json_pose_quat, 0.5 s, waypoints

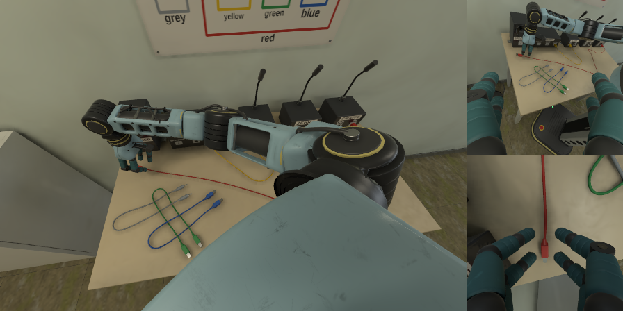R 560 -43 52, 0 0 -100, -56 83 0, 24, tips 19 -20 131, 19 20 131, -19 20 131, -19 -20 131. L 325 296 361, 31 -81 -49, -81 -49 31, 112, tips 19 66 131, 19 -66 131, -19 -66 131, -19 66 131. Base. Head -45 56. Camera 103 -48 578, 39 -40 -83, -71 -71 0
{"right": {"position": [0.560, -0.043, 0.052], "rotation": [0.002, 0.294, -0.956, -0.001], "gripper": 0.024, "thumb": [0.019, -0.020, 0.131], "index": [0.019, 0.020, 0.131], "middle": [-0.019, 0.020, 0.131], "ring": [-0.019, -0.020, 0.131]}, "left": {"position": [0.325, 0.296, 0.361], "rotation": [0.355, 0.787, -0.356, 0.357], "gripper": 0.112, "thumb": [0.019, 0.066, 0.131], "index": [0.019, -0.066, 0.131], "middle": [-0.019, -0.066, 0.131], "ring": [-0.019, 0.066, 0.131]}, "base": [0.000, 0.000, 0.000], "head": [-0.786, 0.978]}

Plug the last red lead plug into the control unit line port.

{"right": {"position": [0.562, -0.042, 0.040], "rotation": [0.000, 0.298, -0.955, 0.001], "gripper": 0.013, "thumb": [0.019, -0.014, 0.129], "index": [0.019, 0.011, 0.128], "middle": [-0.019, 0.011, 0.128], "ring": [-0.019, -0.011, 0.128]}}
